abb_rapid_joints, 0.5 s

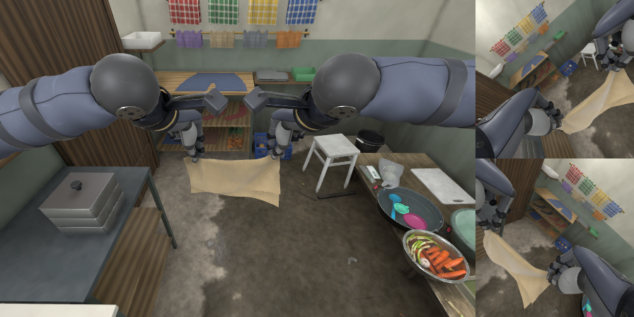R joints 117 41 -96 121 76 -76 76, 489 -86 438, 3 5 -100, 99 15 4, 0, tips 21 47 123, 25 59 127, 6 47 122, -10 43 56, -22 42 51. L joints 98 41 -74 121 69 -90 71, 489 90 437, 4 -5 -100, -99 15 -5, 0, tips 13 -40 125, 24 -49 125, 6 -52 126, -10 -43 56, -22 -42 51. Torso joints 801. Base. Head 0 40. Camera 134 0 722, 77 0 -64, 0 -100 0
T_ROB_R: MoveAbsJ [116.8,41.1,-95.5,120.8,76.4,-75.9,75.8], vmax, fine, tool0;
T_ROB_R: g_MoveTo 0.0;
T_ROB_R: Set_thumb [21.2,46.8,122.5];
T_ROB_R: Set_index [25.4,58.5,127.1];
T_ROB_R: Set_middle [5.7,46.6,122.3];
T_ROB_R: Set_ring [-10.2,43.4,55.7];
T_ROB_R: Set_little [-21.9,41.9,50.8];
T_ROB_L: MoveAbsJ [97.8,40.7,-74.0,121.4,69.2,-89.8,70.7], vmax, fine, tool0;
T_ROB_L: g_MoveTo 0.0;
T_ROB_L: Set_thumb [13.4,-40.2,125.2];
T_ROB_L: Set_index [24.3,-48.7,125.2];
T_ROB_L: Set_middle [6.0,-52.2,125.6];
T_ROB_L: Set_ring [-9.9,-42.6,55.8];
T_ROB_L: Set_little [-21.8,-41.6,50.8];
Set_torso [800.8];
Set_base [0.0,0.0,0.0];
Set_head [0.0,39.9];

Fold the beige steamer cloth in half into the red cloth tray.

T_ROB_R: MoveAbsJ [116.8,41.3,-95.5,120.8,76.5,-75.8,75.7], vmax, fine, tool0;
T_ROB_R: Set_thumb [17.3,55.1,119.1];
T_ROB_R: Set_index [22.4,46.1,122.9];
T_ROB_R: Set_middle [5.7,46.9,122.5];
T_ROB_R: Set_ring [-10.3,43.7,55.5];
T_ROB_R: Set_little [-21.4,41.6,51.3];
T_ROB_L: MoveAbsJ [97.9,40.6,-74.0,121.3,69.2,-89.9,70.7], vmax, fine, tool0;
T_ROB_L: Set_thumb [16.3,-56.4,119.6];
T_ROB_L: Set_index [21.8,-42.0,122.8];
T_ROB_L: Set_middle [5.6,-45.6,122.6];
T_ROB_L: Set_ring [-10.5,-42.2,56.4];
T_ROB_L: Set_little [-21.4,-41.6,50.8];
Set_base [137.0,2.1,1.5];
Set_head [0.1,39.9];
